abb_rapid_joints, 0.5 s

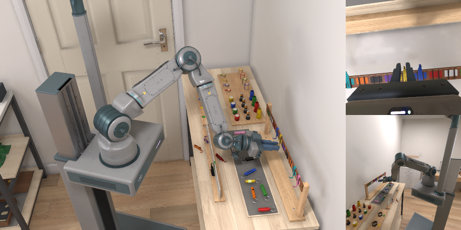R joints -60 67 -44 118 2 -65 42, 646 243 137, 89 37 -26, -38 92 2, 13. Torso joints 591. Base. Camera 685 -926 1218, -30 73 -62, 94 32 -7
MoveAbsJ [-59.5,67.2,-43.9,117.6,2.5,-65.2,42.3], vmax, fine, tool0;
g_MoveTo 13.1;
Set_torso [591.2];
Set_base [0.0,0.0,0.0];

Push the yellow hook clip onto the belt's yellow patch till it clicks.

MoveAbsJ [-62.4,58.0,-49.1,120.7,-4.3,-60.2,43.5], vmax, fine, tool0;
Set_torso [592.4];
